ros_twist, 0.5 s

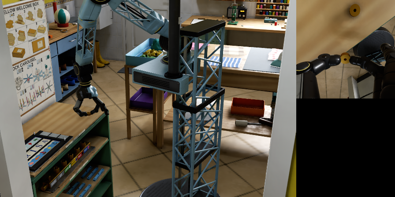R 423 318 64, -1 -4 -100, -43 -90 4, 18, tips 0 -23 157, 30 95 176, 0 19 159, -30 95 176. Base. Camera -979 1643 978, 55 -74 -40, -80 -59 -1

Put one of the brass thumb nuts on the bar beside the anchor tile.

twist: {linear: {x: -0.080, y: 0.231, z: 0.000}, angular: {x: 0.01, y: 0.00, z: 0.21}}
gripper: {position: 0.004}
thumb: {thumb_x: 0.000, thumb_y: 0.000, thumb_z: 0.000}
index: {index_x: 0.000, index_y: 0.000, index_z: 0.000}
middle: {middle_x: 0.000, middle_y: 0.000, middle_z: 0.000}
ring: {ring_x: 0.000, ring_y: 0.000, ring_z: 0.000}
cmd_vel: {linear: {x: 0.000, y: 0.000}, angular: {z: 0.000}}
